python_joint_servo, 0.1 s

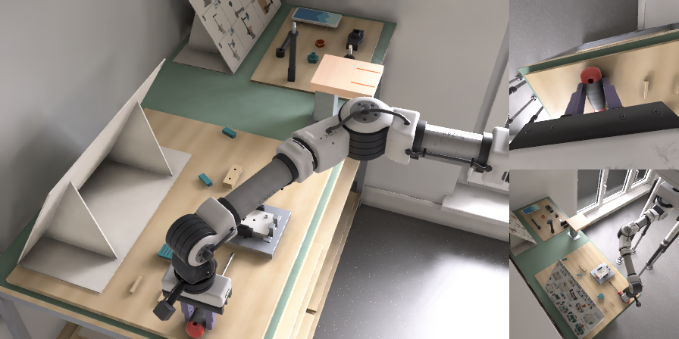R joints 7 90 -99 69 -87 81 -29, 804 287 881, 1 1 -100, 100 1 1, 31. Torso joints 679. Base. Camera 500 813 1841, 25 -67 -70, -94 -34 0
arm.servo_j([0.131, 1.571, -1.726, 1.209, -1.518, 1.411, -0.503])
arm.gripper.move(0.031)
torso.move(0.679)
base.move(0.000, 0.000, 0.000)

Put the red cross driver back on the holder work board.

arm.servo_j([0.130, 1.570, -1.727, 1.207, -1.518, 1.411, -0.504])
arm.gripper.move(0.044)
